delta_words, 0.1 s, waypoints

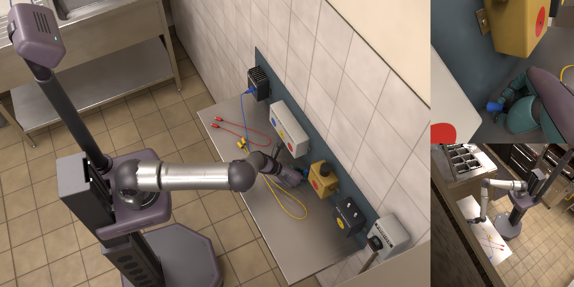R 235 1526 828, 55 71 44, 63 0 -78, 3, tips 15 34 124, 16 59 125, 6 44 69, -9 40 62, -21 40 56. Base. Camera 1541, -7 84 54, 100 9 0

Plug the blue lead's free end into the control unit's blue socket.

R left 41 up 33 near 11 close 3t501510497i501490497m500500495r499501496l500500497 B500500500
